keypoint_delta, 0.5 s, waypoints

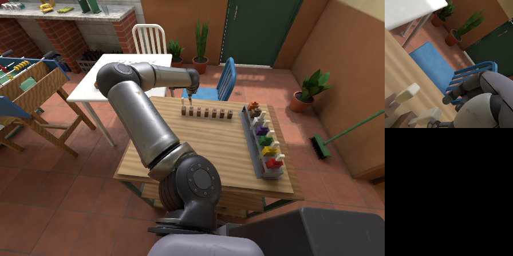R -9 498 599, 0 100 0, 11 0 99, 16, tips 13 19 104, 13 59 105, 5 36 62, -8 34 55. Base. Head -85 52. Camera 1418, 0 79 61, 100 0 0

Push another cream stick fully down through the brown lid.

R500520500502501512500501489t500507500i501490500m500500500r500500499
